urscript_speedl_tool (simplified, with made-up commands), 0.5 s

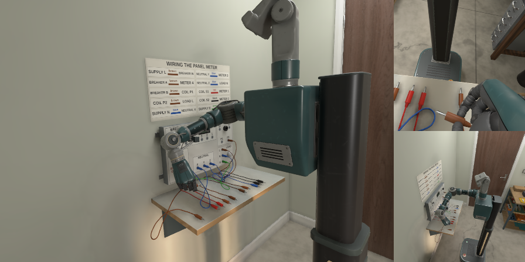R -40 366 808, 15 89 44, 34 37 -87, 1, tips 18 35 106, 19 56 108, 6 45 63, -10 43 56, -22 42 51. Base. Camera 474, -1 15 99, 100 6 0

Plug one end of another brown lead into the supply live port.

speedl(in_tool([0.054, -0.103, 0.003, 0.34, -0.39, -0.88]), a=5)
rq_move(254)
set_thumb([0.000, 0.000, 0.000])
set_index([-0.001, -0.001, -0.002])
set_middle([0.000, 0.000, 0.000])
set_ring([0.000, 0.000, 0.000])
set_little([0.000, 0.000, 0.000])
set_base([0.000, 0.000, 0.000])
